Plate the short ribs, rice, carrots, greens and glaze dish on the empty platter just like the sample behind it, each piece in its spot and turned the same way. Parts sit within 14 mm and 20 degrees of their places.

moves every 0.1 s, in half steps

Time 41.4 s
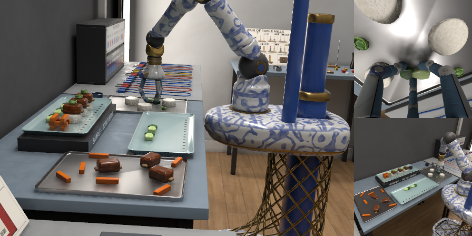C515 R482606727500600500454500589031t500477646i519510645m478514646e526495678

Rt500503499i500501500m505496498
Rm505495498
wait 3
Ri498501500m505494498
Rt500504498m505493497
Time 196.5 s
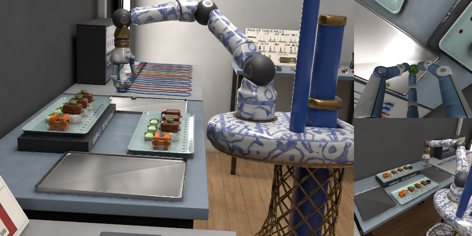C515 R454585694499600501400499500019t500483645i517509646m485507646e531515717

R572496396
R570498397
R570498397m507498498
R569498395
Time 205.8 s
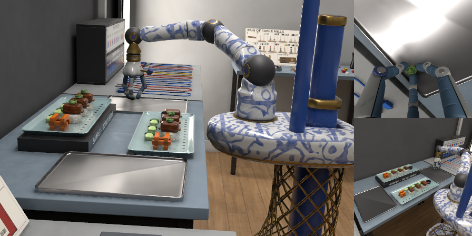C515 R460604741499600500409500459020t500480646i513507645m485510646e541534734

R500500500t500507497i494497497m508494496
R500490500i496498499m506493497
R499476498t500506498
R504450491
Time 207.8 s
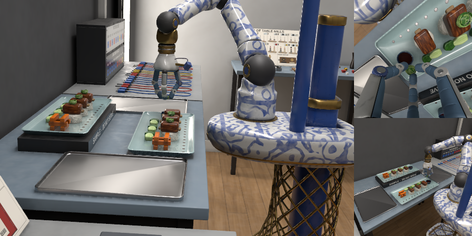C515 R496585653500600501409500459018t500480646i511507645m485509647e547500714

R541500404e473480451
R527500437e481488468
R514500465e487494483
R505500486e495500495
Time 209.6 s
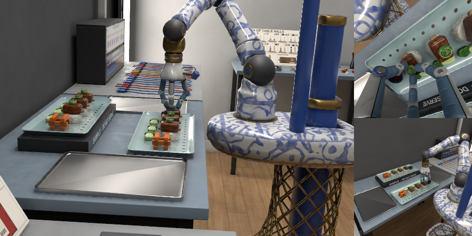C515 R501590641500600500409500459018t500480647i512506645m485509647e541497705

Rt500501500i499500500m501500500
Rt500499500i501501500m499500500
Rt500498500i502501500m498501500
Rt500498500i502501500m498501500
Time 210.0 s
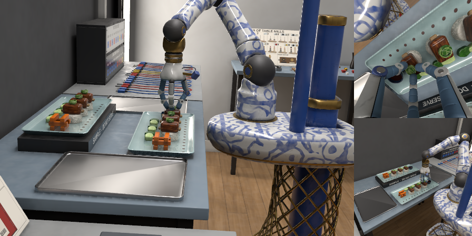C515 R501590641500600500409500459021t500478647i513507645m484510647e541497705

Rt500497500i503502500m497501500
Rt500492500i510506501m492504500
Rt500491499i513508501m490505499
hold
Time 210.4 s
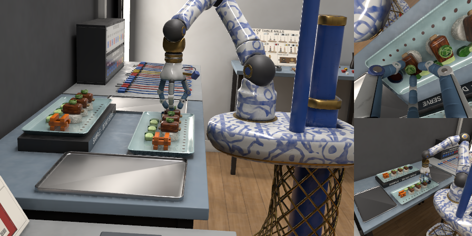C515 R501590641500600500409500459036t500471647i520512646m478513647e541497705

Rt500497500i507504501m495503500
hold
hold
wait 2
R500494500
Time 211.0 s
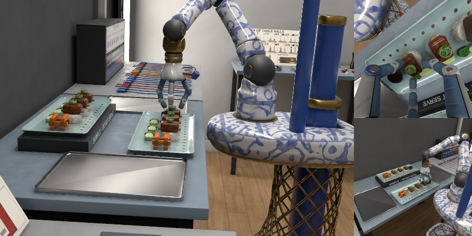C515 R501590641500600500409500459047t500468647i527515647m473516647e541497705

R500486500
R507466502e517496508
R516440506e533492514
R525420510e544490519
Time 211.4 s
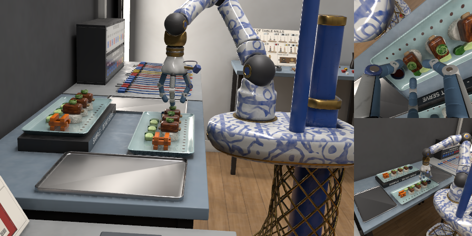C515 R502583641500600500409500459047t500468647i527515647m473516647e545496707

R532410510e547492521
R527408507502500499500e540494516
R514412505e524496506
R502430501e512496499
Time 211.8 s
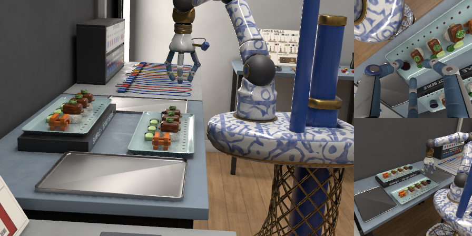C515 R508564643499600500409500459047t500468647i527515647m473516647e553495710

R500454500
R500478500
hold
R500498500500500500500
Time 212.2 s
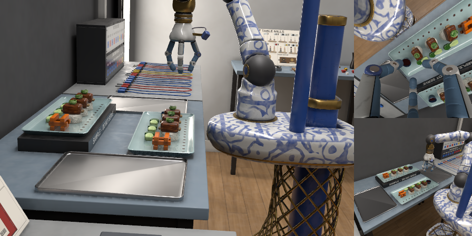C515 R508558643500600501409500459047t500468647i527515647m473516647e554494710

hold
hold
hold
hold
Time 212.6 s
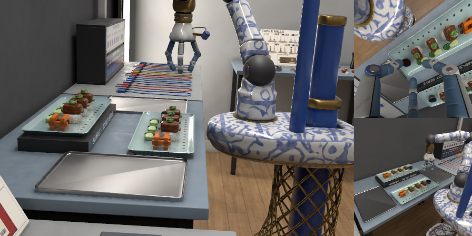C515 R508558643500600501409500459047t500468647i527515647m473516647e554494710

hold
hold
hold
hold
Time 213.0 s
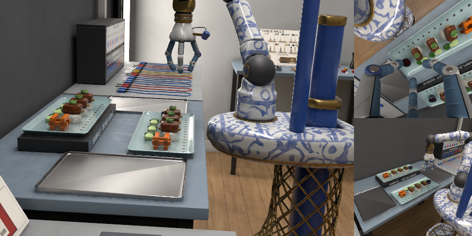C515 R508558643500600501409500459047t500468647i527515647m473516647e554494710

done
